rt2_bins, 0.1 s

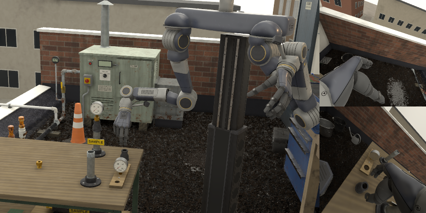R 220 -378 102, 0 0 -100, 87 49 0, 56, tips 14 11 124, 24 82 125, 7 82 125, -10 40 66, -21 39 59. L 422 345 488, 50 -56 -66, -60 -78 20, 96, tips 15 12 123, 21 -106 124, 4 -106 125, -13 -107 122, -28 -104 102. Base. Camera 1568 770 803, -78 -55 -28, -59 81 5

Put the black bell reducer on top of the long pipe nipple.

0 128 128 125 128 128 128 110 128 130 128 128 127 128 128 127 128 128 128 128 128 128 128 128 128 128 128 128 128 0 128 128 128 128 128 128 128 128 128 128 128 128 128 128 128 128 128 128
